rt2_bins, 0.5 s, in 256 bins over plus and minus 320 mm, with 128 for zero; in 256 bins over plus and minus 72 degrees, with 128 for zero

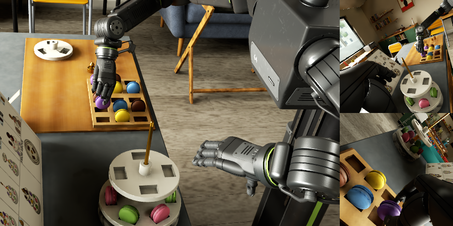R 492 -190 63, 15 0 -99, -2 100 -1, 11, tips 13 22 104, 13 54 105, 5 36 62, -8 34 55, -18 33 50. L 337 375 298, -3 -36 -93, -66 71 -25, 81, tips 13 10 103, 18 -89 104, 3 -90 105, -11 -90 102, -24 -88 86. Base. Camera 616 906 804, -24 -79 -57, -97 19 14

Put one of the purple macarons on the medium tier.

0 104 168 146 125 127 131 255 128 129 128 128 128 128 128 128 126 128 128 128 128 128 127 128 128 128 128 128 128 0 128 128 128 128 128 128 128 128 128 128 128 128 128 128 128 128 128 128
